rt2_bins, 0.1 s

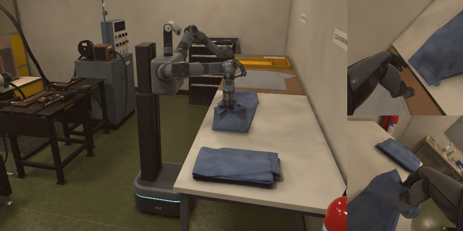R 500 -296 1004, 1 1 -100, -1 -100 -1, 7, tips 17 36 123, 25 58 123, 6 60 124, -13 56 121. L 494 540 966, 0 0 -100, -98 18 0, 62, tips 16 -7 124, 27 -86 125, 6 -86 124, -16 -86 121. Base. Camera 600 -1950 1590, -24 90 -37, 97 25 -2

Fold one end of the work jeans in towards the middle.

0 128 137 128 128 128 128 255 128 128 128 128 128 128 128 128 128 128 128 128 128 128 128 128 128 128 89 128 128 128 128 128 128 128 128 128 128 128 128 128 128 128
